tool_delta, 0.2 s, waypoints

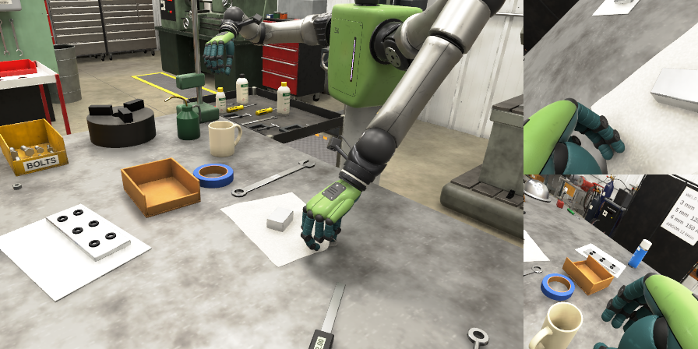R -119 263 1322, 4 93 -37, -45 -32 -83, 25, tips 15 27 124, 21 66 125, 4 67 126, -13 67 121, -28 70 110. L 120 483 694, -2 100 0, 87 2 49, 31, tips 15 -11 124, 24 -57 126, 6 -58 125, -10 -40 66, -21 -39 59. Camera 1398, 0 43 90, 100 -1 0

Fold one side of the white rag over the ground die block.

R501501501500500500499t500500500m500500501r500500500l500500500 L499503509500500500495t500497500i499499500m500504500r500500499l500500500
